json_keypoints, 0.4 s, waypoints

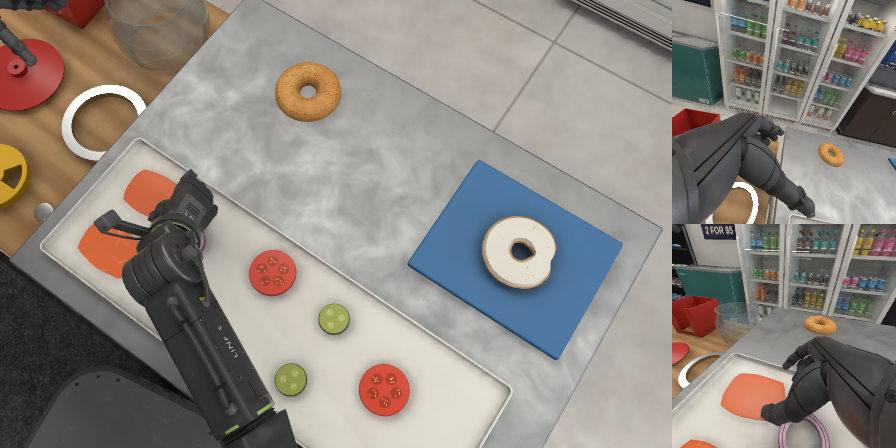R 469 -80 932, 11 60 -80, 98 -17 0, 35, tips 13 7 105, 13 72 105, 5 37 63, -8 34 56, -18 33 50. L 553 92 1118, 13 -77 -63, -96 -24 10, 81, tips 13 10 103, 18 -89 104, 3 -89 105, -11 -90 102, -24 -88 86. Base. Camera 254 -452 1765, 31 16 -94, 42 -91 -1
{"right": {"points": [456.4, -151.3, 1027.2, 441.8, -74.8, 931.8, 496.2, -84.5, 931.7], "thumb": [12.8, 6.7, 104.5], "index": [12.8, 72.4, 105.2], "middle": [5.3, 36.8, 62.7], "ring": [-8.0, 34.2, 55.9], "little": [-18.1, 33.1, 49.7]}, "left": {"points": [537.7, 184.3, 1193.0, 504.6, 79.9, 1122.8, 601.6, 104.4, 1112.6], "thumb": [12.6, 10.3, 103.3], "index": [17.8, -89.0, 104.3], "middle": [3.3, -89.5, 105.3], "ring": [-10.6, -90.1, 102.1], "little": [-23.6, -87.9, 85.8]}, "base": [0.0, 0.0, 0.000]}

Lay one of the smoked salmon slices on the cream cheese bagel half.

{"right": {"points": [457.9, -141.1, 988.9, 443.4, -64.6, 893.5, 497.9, -74.3, 893.5], "thumb": [12.8, 6.9, 104.5], "index": [12.8, 72.2, 105.2], "middle": [5.3, 36.9, 62.7], "ring": [-8.0, 34.3, 55.9], "little": [-17.9, 33.1, 49.7]}, "left": {"points": [537.8, 184.2, 1192.9, 504.6, 79.8, 1122.7, 601.7, 104.3, 1112.6]}, "base": [0.0, -0.1, 0.000]}
